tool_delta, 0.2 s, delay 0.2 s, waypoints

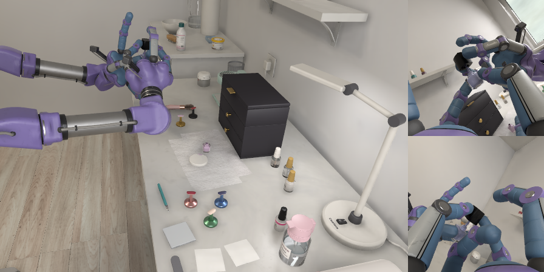R -159 294 981, -19 -46 87, 94 18 30, 20, tips 0 -20 179, 55 0 179, 0 20 181, 26 0 113. L -175 340 994, 66 -49 -57, -70 -12 -70, 18, tips 0 18 177, 140 0 161, 0 -20 178, -139 0 161. Camera 608, 3 53 85, 100 -6 0

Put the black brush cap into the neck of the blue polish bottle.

R490501496500500500486t500511495i501500500m500486493r500500500 L500500500499500501485t500473481i500500500m500541467r499500499
